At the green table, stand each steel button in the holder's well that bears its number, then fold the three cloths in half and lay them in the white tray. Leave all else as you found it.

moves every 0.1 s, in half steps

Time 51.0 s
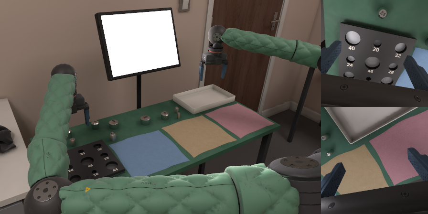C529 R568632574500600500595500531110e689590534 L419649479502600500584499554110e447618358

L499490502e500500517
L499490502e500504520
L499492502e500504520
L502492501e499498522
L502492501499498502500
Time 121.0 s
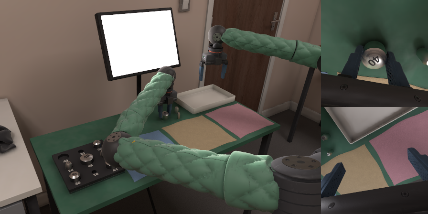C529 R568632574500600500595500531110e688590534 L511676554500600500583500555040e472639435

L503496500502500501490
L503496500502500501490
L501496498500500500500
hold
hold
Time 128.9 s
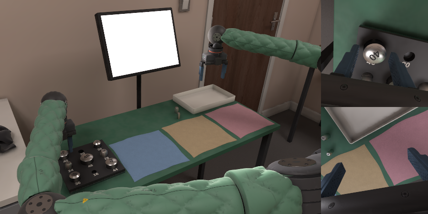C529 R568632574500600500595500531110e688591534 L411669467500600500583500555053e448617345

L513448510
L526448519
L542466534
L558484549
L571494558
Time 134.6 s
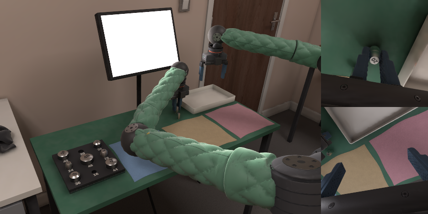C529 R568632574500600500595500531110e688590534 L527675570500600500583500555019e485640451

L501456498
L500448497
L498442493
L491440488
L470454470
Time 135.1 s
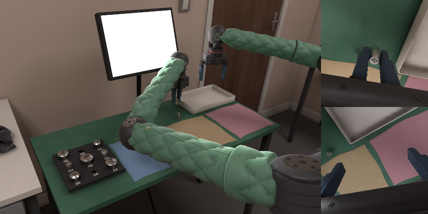C529 R568632574500600500595500531110e688590534 L525661568500600501583500555019e484634451

L450476450
L434490438e455500446
L426494432
L424494428
L429496432
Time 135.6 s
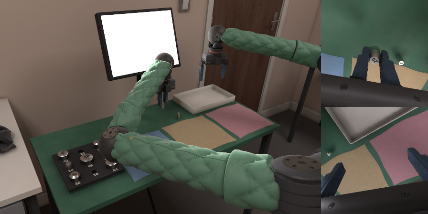C529 R568632574500600500595500531110e688590534 L506659550500600501583500555019e470633434

L427498430
L427498430
L424494431e465494434
L424496431e468492433
L426496429e472498434
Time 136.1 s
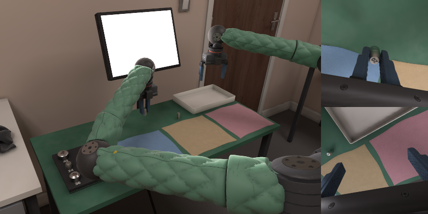C529 R568632574500600500595500531110e688590534 L484660531500600501583500555019e458632412

L426496429e473494432
L427494430
L427494430
L424496431
L426496432
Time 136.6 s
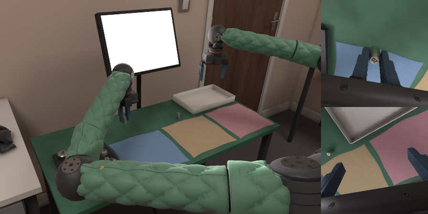C529 R568632574500600500595500531110e688590534 L463660512500600501583500555019e451629390

L426496429
L427496430
L424496428
L424496431e492480444
L432496437
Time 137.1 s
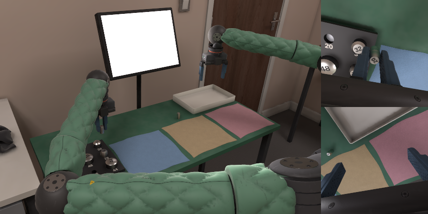C529 R568632574500600500595500531110e688591534 L443660493500600500583500555019e447624369

L437494440
L440494443
L448496449
L457504458
L465514466
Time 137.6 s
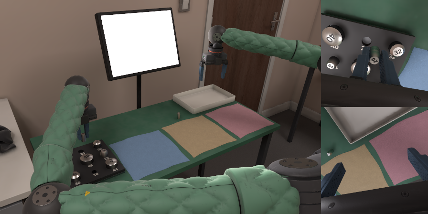C529 R568632574500600500595500531110e688591534 L428661479500600501583500555019e447620355

L478524479
L493530490
L500526497
L501520498
L502508497
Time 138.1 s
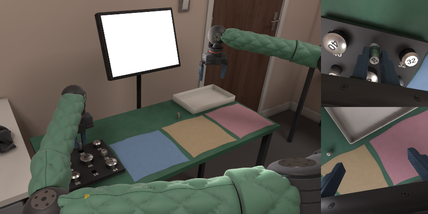C529 R568632574500600500595500531110e688591534 L425669477500600500583500555019e447620352

hold
L503494500
hold
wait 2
L501498498
L502502497
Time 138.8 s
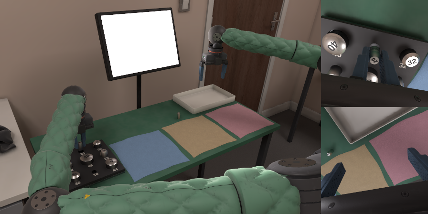C529 R568632574500600500595500531110e688591534 L425669477500600500583500555019e447620352

L504506498
L503506500
L503506500
L502504497
L502504497
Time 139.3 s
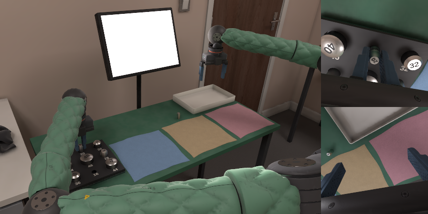C529 R568632574500600500595500531110e688591534 L426672477500600500583500555019e447621351

L501504498
L503504500
L503504500
L501502498
L501500498
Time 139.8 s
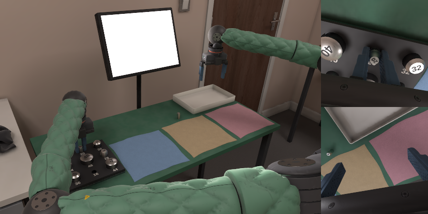C529 R568632574500600500595500531110e688591534 L426674477500600500583500555019e447621351

L501500498
L503500500
L503502500
L501496498
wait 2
L503496500
hold
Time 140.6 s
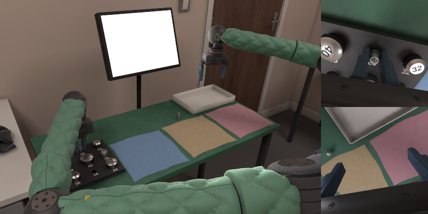C529 R568632574500600500595500531110e688591534 L425674477500600500583500555019e447621351

hold
L503496500500500500513
hold
hold
hold
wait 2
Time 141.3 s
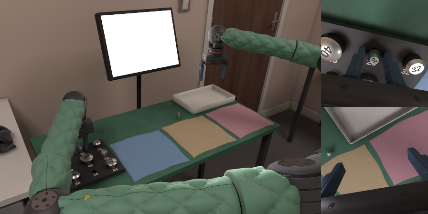C529 R568632574500600500595500531110e688591534 L426674477500600500583500555032e447621352

L502482497
L502468497
L503454500
L506448502
L519446512
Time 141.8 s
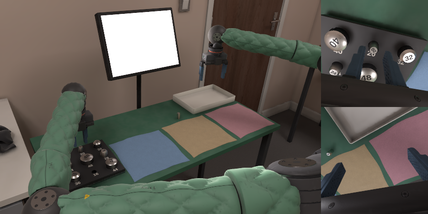C529 R568632574500600500595500531110e688591534 L426664477500600500583500555032e447620352

L536450525
L557468540
L573486552500500500503
L580496557
L586498562500500500503e505526576
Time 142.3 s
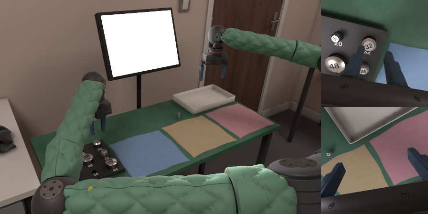C529 R568632574500600500595500531110e688591534 L444660491500600500583500555036e447624364

L586498562e507522580
L589496562
L589494562
L588496563500500500504
L584498561
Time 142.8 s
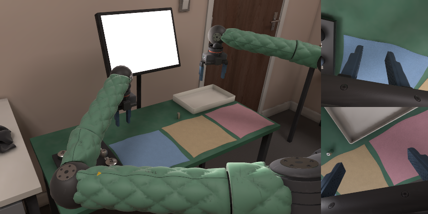C529 R568632574500600500595500531110e688591534 L465659507500600500583500555040e450629384

L586498562
L586496562e526518589
L586494562500500500504e528514589
L586494562e531514588
L586496562
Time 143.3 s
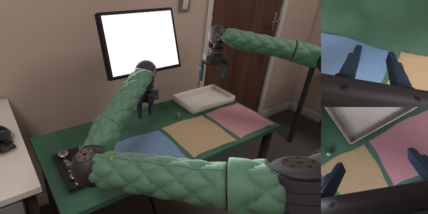C529 R568632574500600500595500531110e688590534 L490660526500600500583500555044e456633406

L584496561
L587496560e538500583
L586496559e536482579
L581494558e542490581
L575496554e545504576
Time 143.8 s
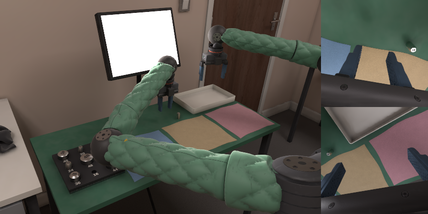C529 R568632574500600500595500531110e688590534 L513660543500600499583500555044e465631427

L568498549e544508568
L560496543
L552500537
L546508529
L532516521
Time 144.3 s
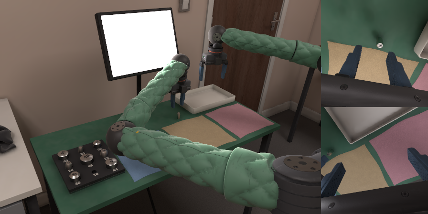C529 R568632574500600500595500531110e688590534 L527661554500600500583500555044e474632441

L519520512
L509520504
L503510500
L503500500
hold
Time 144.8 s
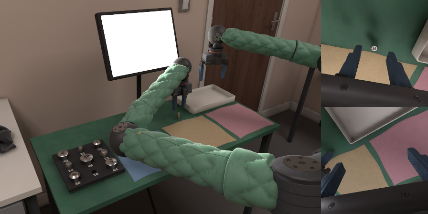C529 R568632574500600500595500531110e688590534 L528665555500600500583500555044e476634443

hold
L502504497
L502512497502500501496
L503522500
L503528500500500500493
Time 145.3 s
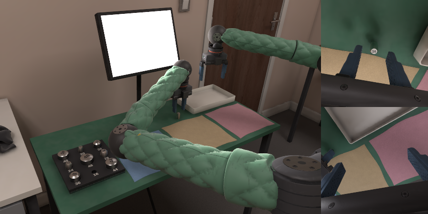C529 R568632574500600500595500531110e688590534 L529669555500600500583500555037e476636442

L503530500
L503528500
L503522500
L501514498e506508505
L502506497e505502506
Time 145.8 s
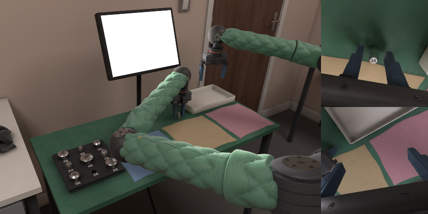C529 R568632574500600500595500531110e688590534 L528676555500600500583500555037e476639441

hold
hold
hold
L503496500500500500463
hold
L501496498
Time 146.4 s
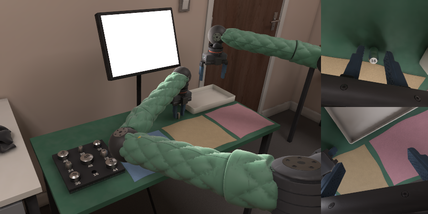C529 R568632574500600500595500531110e688590534 L529676555500600500583500555025e476639441

hold
hold
hold
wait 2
L503484500
L503470500
